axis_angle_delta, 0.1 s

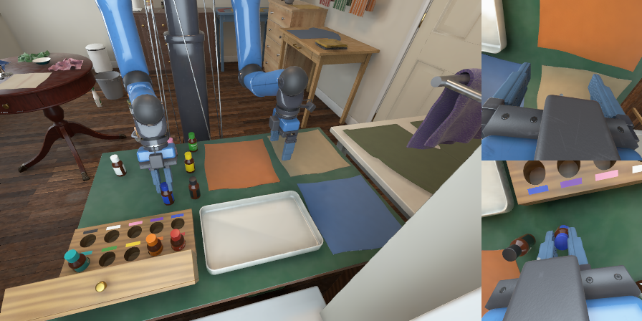R 557 -136 74, 34 0 -94, -1 -100 0, 21. L 498 244 112, 0 0 -100, -100 0 0, 94. Base. Camera 1023 -44 569, -71 21 -67, 25 97 3

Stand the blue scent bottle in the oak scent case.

right position: 0.0 0.0 0.5; rotation: 0.14 -0.99 0.10 0.1; gripper: 0.1
left position: 0.0 0.0 0.0
base: 0.0 0.0 0.0
